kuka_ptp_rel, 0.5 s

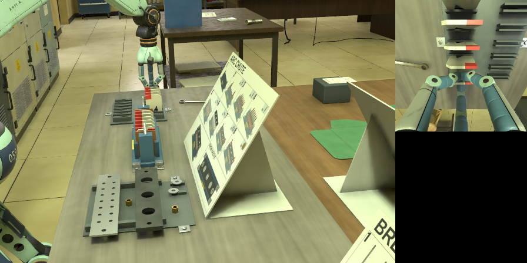R joints -36 48 71 -6 54 -111, 489 366 76, 0 0 -100, -86 50 -1, 0, tips 0 -6 145, 5 3 146, -10 6 146. Torso joints 283. Base. Camera 448 -1238 530, 12 92 -37, 99 -14 -3

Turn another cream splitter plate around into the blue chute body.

PTP_REL {A1 -0.39, A2 -5.26, A3 -1.22, A4 0.34, A5 6.41, A6 -0.06}
GRIP(13.3)
